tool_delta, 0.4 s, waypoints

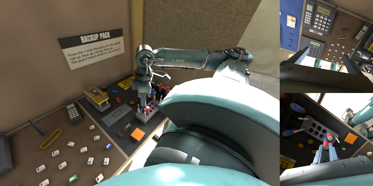R 14 342 358, 0 100 0, 3 0 -100, 17. L -412 155 96, 0 100 0, 60 0 80, 110. Base. Head -53 39. Camera 438, 0 63 77, 100 0 0

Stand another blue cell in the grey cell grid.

R499500518500501500492 L500500500 B500500500
